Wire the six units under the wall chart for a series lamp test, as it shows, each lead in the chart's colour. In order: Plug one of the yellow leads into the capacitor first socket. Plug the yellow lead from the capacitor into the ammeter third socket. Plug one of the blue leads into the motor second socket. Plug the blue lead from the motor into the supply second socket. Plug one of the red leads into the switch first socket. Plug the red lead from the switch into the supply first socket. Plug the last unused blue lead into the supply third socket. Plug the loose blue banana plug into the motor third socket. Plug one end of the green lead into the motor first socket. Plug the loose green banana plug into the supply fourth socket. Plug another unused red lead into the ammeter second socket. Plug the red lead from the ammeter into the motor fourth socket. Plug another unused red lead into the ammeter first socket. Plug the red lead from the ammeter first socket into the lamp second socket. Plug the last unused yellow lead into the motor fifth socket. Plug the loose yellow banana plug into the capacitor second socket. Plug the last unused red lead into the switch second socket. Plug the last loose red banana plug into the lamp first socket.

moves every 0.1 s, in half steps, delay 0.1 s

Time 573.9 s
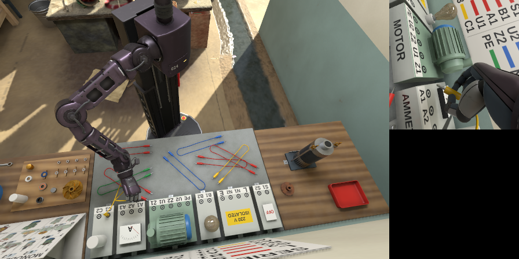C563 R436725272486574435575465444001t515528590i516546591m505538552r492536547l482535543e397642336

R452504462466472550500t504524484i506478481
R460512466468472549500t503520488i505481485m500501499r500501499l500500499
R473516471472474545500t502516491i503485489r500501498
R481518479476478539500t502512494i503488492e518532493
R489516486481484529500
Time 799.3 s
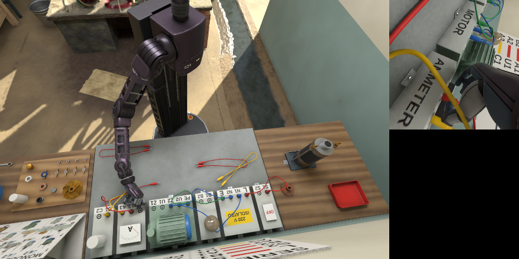C563 R436737270476544413595494471022t513516591i514563592m505537561r492535553l482533549e416690375

R522474551538510448500l500500501
R524482549542514446500r500499501l500500501
R524490547546518448500
R522498545548520450500
R522508541548522454500r500500501
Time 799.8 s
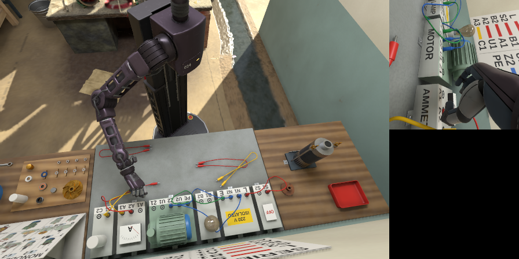C563 R442734283495578438581467452021t514516591i514563592m505537562r492534555l482533550e401673374

R522514537548524456500
R519520533550528458500
R517524529550532462500
R515530523551536466500
R513532517551538468500
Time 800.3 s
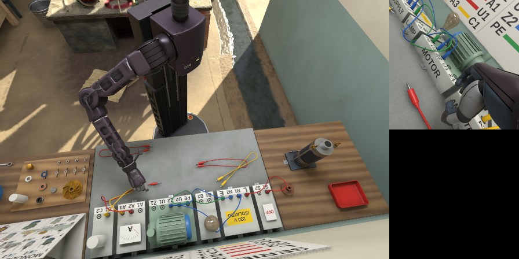C563 R447739294518595476551470419021t514516591i514563592m505537562r492534556l482533550e399664366

R509532514547538472500
R506532510543538478500
R504526506533532485500
R502518502524524489500
R502510502514514493500
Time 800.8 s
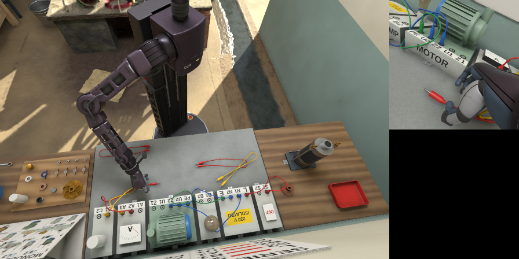C563 R449747297535594503518496402021t514516591i514563592m505537562r492534556l482533550e402661357

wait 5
R502500502
hold
R502500502
hold
hold
R512508503t501505500i501495500
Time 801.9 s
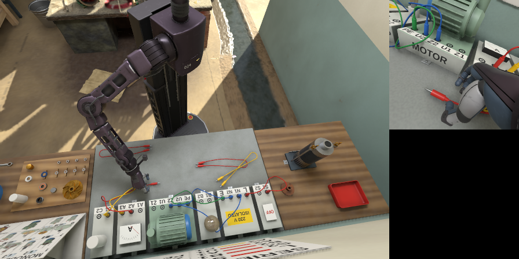C563 R449748297537593505514500401021t514516591i514563592m505537562r492534556l482533550e403661357

R522518503
R526526505i501495500
R524530505t500503500i500495500
R518526503i500495500
R512520501t499498500i500495500
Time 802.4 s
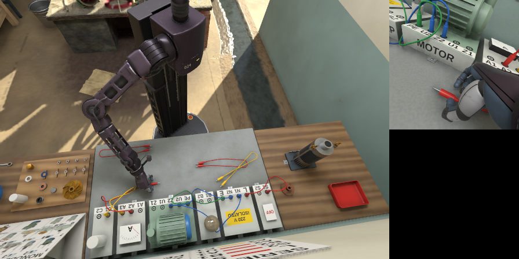C563 R454754298537593505514500401013t514521591i514556592m505537562r492534556l482533550e406668357

R506512502t500496500i501495500
R502506502t500496500i501495500
R500504502i501495500
Ri501495500
Ri500495500
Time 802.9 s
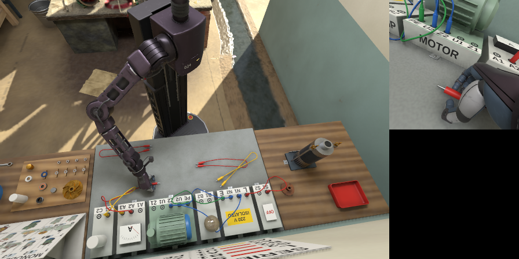C563 R455757298537593505514500401012t514519591i515549592m506537562r492534556l482533550e407669357

Ri500495499
Rt500505499i501495497
Rt501517494i503487490m500500498r500500498l500501498
Rt503527488i505481483m500500497l501500498
Rt503525487i505481484r500500497
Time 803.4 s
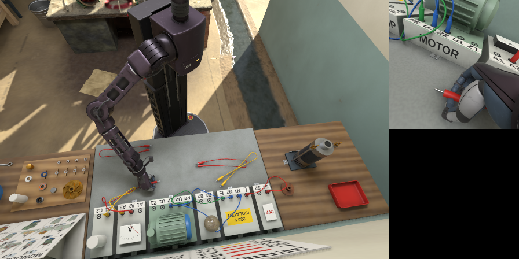C563 R455757298537593506514500401005t515522590i517542590m506537562r492534555l482533550e407669357

Rt502518491i504484487m500500497l501500498
Rt501512494i503486490m500500497r500500498
Rt501511494i503487490r500500498l500500498
R502496500t501513493i504484488m500500497r500500498l500500498
R502492500t501516491i504482485r500500498
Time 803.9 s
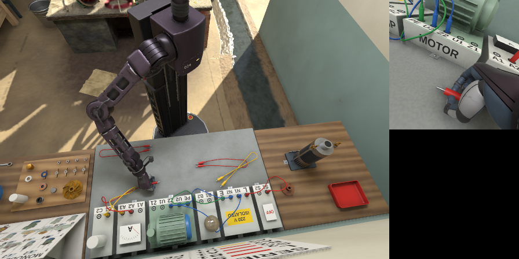C563 R454757298537593505514500401002t515526590i516544591m506537557r492534552l483533546e407669357

R502480502498498500500t501515491m500500498r500500498l500500498
R504466502494496502500t501511494i504486490m500500498r500500498
R504450500486488505500t501507496i503488492m500500498r500500498l500501498
R506444498476478507500m500500498
R508442496466466509500m500501498r499501499
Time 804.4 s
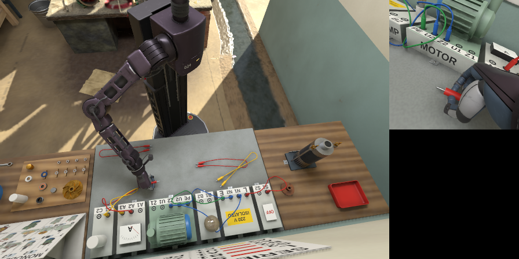C563 R455749298534594501520494402003t515526591i516544591m506537554r492534549l482533544e403665360

R512444491457458514500t500511493i503486489m500501499l500501500
R515448485453456518500t500509494i503487490
R519452479449458520500t501512492i504485488r500501499l500501500
R521456473449460522500t501515491i504483486
R525458467449460524500t502517490i505481484r500501499
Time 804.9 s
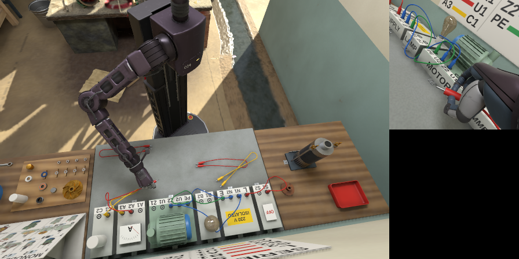C563 R458735293525593474556464425003t515526590i516544591m506538552r491535548l482535543e400666366

R526462465449462526500t502520487i506479481r500501499
R526468463449464528500t502522486i506478479
R526474461449464530500e524536499
R526480459449466530500e530542497
R526488459449468532500
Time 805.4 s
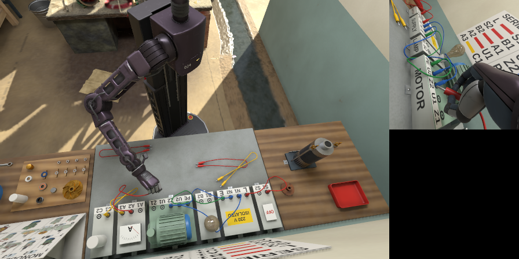C563 R464726282517579441585457468002t515526590i516544591m506538552r492536547l482535543e405674365

R524492461449468534500
R522500461448468536500t502517488i505480482l500500499
R518508463450470536500t501513492i504483487m500500499r500501499
R517516469453474534500t500510494i503485489
R513518475459476532500t500506495i503487491
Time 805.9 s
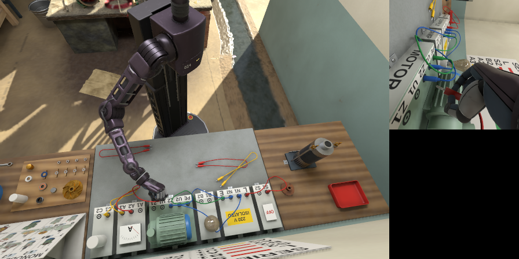C563 R469725271518550416598481509002t515526591i516544591m506538552r492536546l482535542e417685363

R507516482469482525500
R504512490481490517500t500507495m500500501
R502506496490496508500r500500501
hold
hold
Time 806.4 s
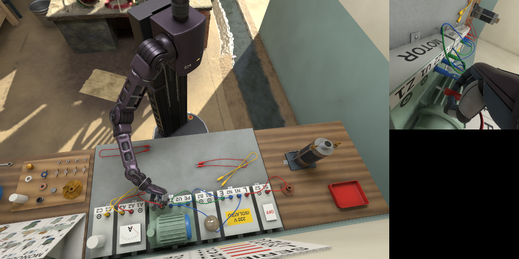C563 R470728267521536409597500522003t515526591i516544591m506538552r492537546l482535542e422688361

hold
hold
hold
hold
hold
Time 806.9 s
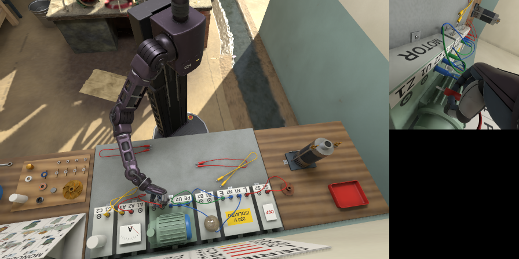C563 R470728267521536409598500522003t515526591i516544591m506538552r492537547l482535542e422688361

hold
R502504502
R502510502502500498500
R502516500502502494500
R500520500502502494500
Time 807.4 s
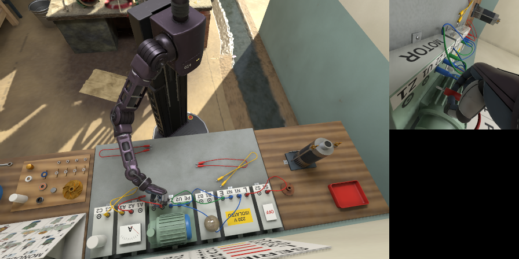C563 R470730267521536409598499522003t515526591i516544591m506538552r492537547l482535542e424690361

R502520502502502494500
R502514502
R502510502
R502508500
R502506500
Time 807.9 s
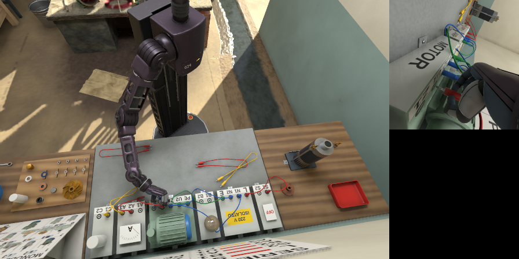C563 R470734267521536409598495521003t515526591i516544591m506538552r492537547l482535542e428692361

R502506500
hold
hold
hold
R500502502
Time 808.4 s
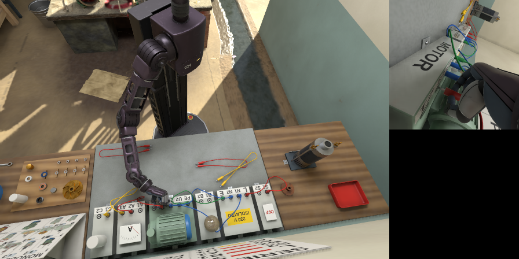C563 R470735267521536409598495521003t515526591i516544591m506538552r492537547l482535542e429692361

R500506504
R500512504502500500500
R498518502504500500500t499509494i503486490l500500501
R496524500506500502500t501512493i504484488
R494528500506500502500t501514491i504482485
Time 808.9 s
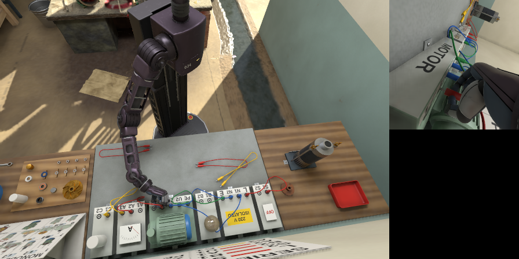C563 R470737267522537410598495521003t514526590i516544591m506538552r492537547l481535542e430692360

R494526500506500502500t502517490i505480483
R492528500t503519489i505478480
R492526500t505520488i506476478
Rt506521487i506477479
hold
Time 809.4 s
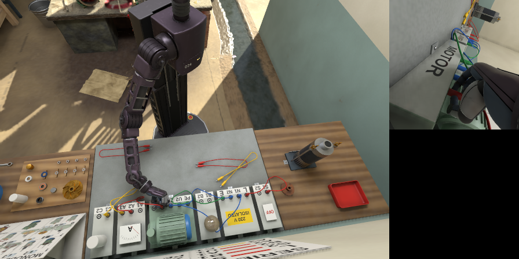C563 R470740267522540411598494521001t511528589i516545591m506538552r492537547l481535543e432692358

hold
hold
R498506502t503511495i503485491
R502498504500500500500t500499500i500499500
Rt500498500i500501500
Rt500496500i500503500
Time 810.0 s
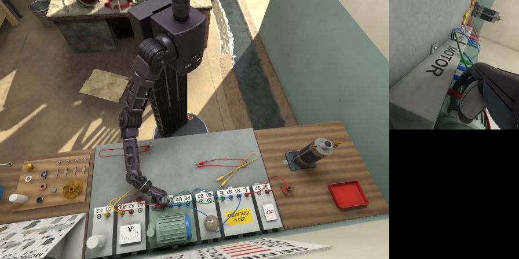C563 R470740267522540411598494521003t511528590i515547592m506538552r492537547l481535543e431692359

R500498506t500490500i499511499m500499502r500500501l500500501
R499498512t501485501i498517498m500499505r500498505l501498504
R497496518t502491501i498514499r500499503l500499503
R497492526502502496500t502497501i499506500m500500505r500498505l501498504
R494486538506510490500t502502500m499500505r500499504l500499503
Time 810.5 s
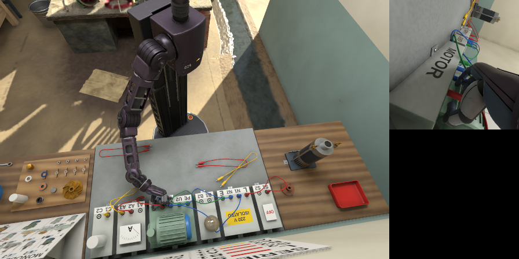C563 R469740270522540411598494521024t512514590i513564591m506537557r492535551l482534546e428693363

R490482550509520480500i500498500m499500505l501499503
R483478567515532469500t501501500i500499500r500499502
R475474577522540461500r500500501l500500501
R468478590528544459500r500500501l500500501
R464484600530546459500
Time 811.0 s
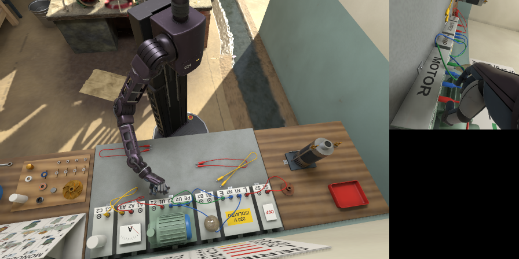C563 R464735286510549413595469494021t513516590i514563591m505537562r492534555l482533549e418694386

R461490606534546460500
R457496608536546462500
R455502610540544464500
R453508608542540464500
R453512604544538464500
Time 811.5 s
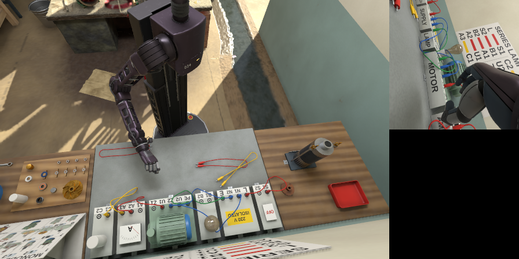C563 R452734314499574433568451446021t513517590i514563591m505537562r492534555l482533550e410686414

R452518602547536466500
R456522596549534466500
R460524586549530466500
R471520559541524472500
R482516537529516479500
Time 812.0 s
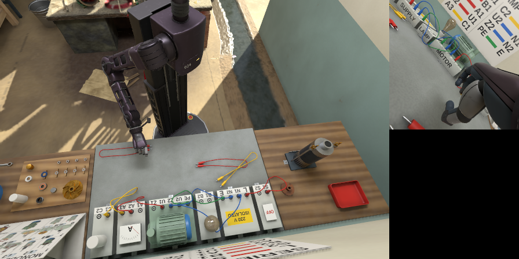C563 R440740340510594468533466412021t514516590i514563591m505537562r492534555l482533550e402671425

R489514525523512485500
R489514523521510485500e486480491
R489516523521510485500e496490500
R487518523525512481500e500498502
R489520523531514477500e496498496
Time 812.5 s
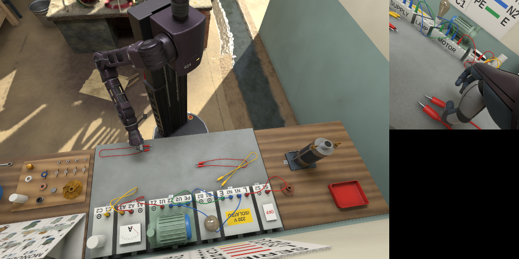C563 R436744347522597486519482403021t514516590i514563591m505537562r492534555l482533550e400667424

R491518516529512477500e493498488
R494514510523508481500e491496482
R498510504515506487500e491496484
Re496498490
hold
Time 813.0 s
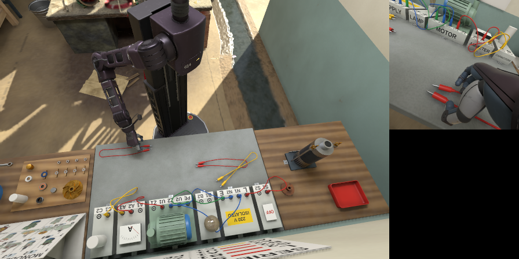C563 R435748350537593503509500400021t513517590i514563591m505537562r492534555l482533550e398666421

hold
hold
R510510500494500500500t501505500i501495500
R516520501486500499500
R518528503482500499500
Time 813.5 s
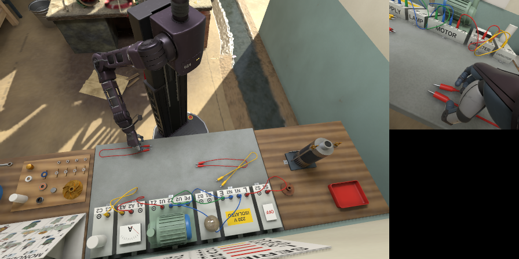C563 R436750350538593499509495400016t514520591i514559591m505537562r492534555l482533550e399668421

R516530501482500501500i500495500
R512528499488500501500t500501500i500495500
R508522500494500500500t499499500i500495500
R504512500t499496500i500495500
R502510502i500496501
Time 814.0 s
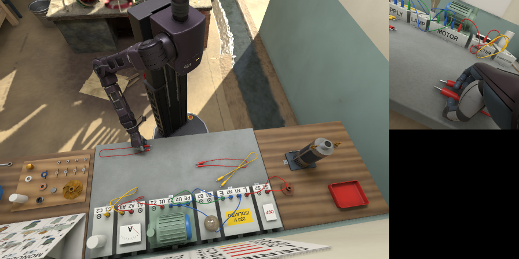C563 R438755350538592490509486401011t514521591i515553591m505537562r492534555l482533550e399670417

Ri500496501
R504508502t500499500
Ri500496501
Ri500496501
hold
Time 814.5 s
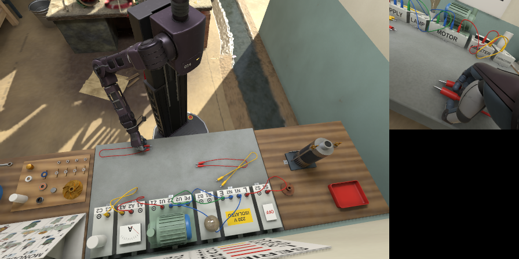C563 R438755350538592489509485402012t514518591i515549591m505537562r492534555l482533550e399670417

Ri500496500
Ri500495500
hold
Ri500496500
Rt500505499i500499499
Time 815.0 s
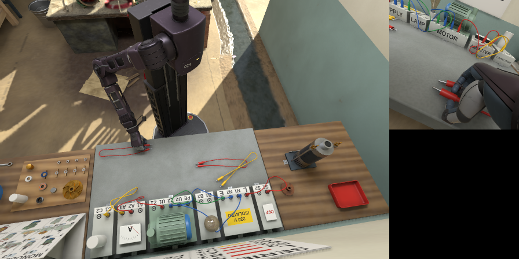C563 R438756350538592490509485401009t514518590i516543591m505537562r492534555l482533550e399670417

Rt501515496i502491494m500500498r500500498l500501498
Rt502524490i504483485m500500497l501500498
Rt503526486i505479480r500500497
R504498498508500502500t503524486i506478478m500500497l501500498
R504494498518500501500t503525484i506475475r500500498
